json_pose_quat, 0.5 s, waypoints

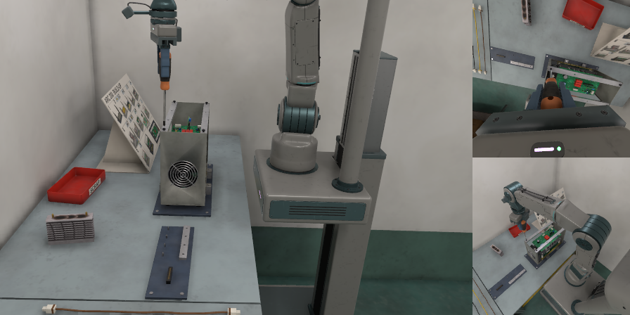R 453 108 414, 0 0 -100, 31 -95 0, 31. Base. Camera 320 1250 639, -6 -92 -38, -100 4 6
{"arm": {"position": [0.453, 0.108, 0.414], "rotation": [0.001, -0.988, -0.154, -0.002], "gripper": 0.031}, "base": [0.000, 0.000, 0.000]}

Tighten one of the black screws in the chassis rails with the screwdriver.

{"arm": {"position": [0.453, 0.109, 0.414], "rotation": [0.002, -0.820, -0.572, -0.001], "gripper": 0.022}}
